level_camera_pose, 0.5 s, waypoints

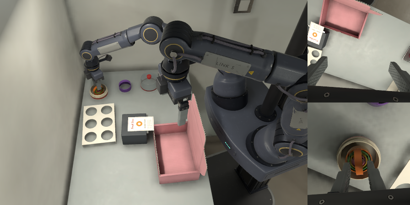R -300 1025 985, 0 100 0, 58 0 -81, 28. L 46 610 506, 0 100 0, 35 0 -94, 110. Base. Camera 1085, -1 76 65, 100 1 0
R425756496500600500558500419028 L511652376500600500535500406110 B500500500

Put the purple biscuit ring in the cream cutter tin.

R437749500500600500544500410028 L512652376500600500535500406110
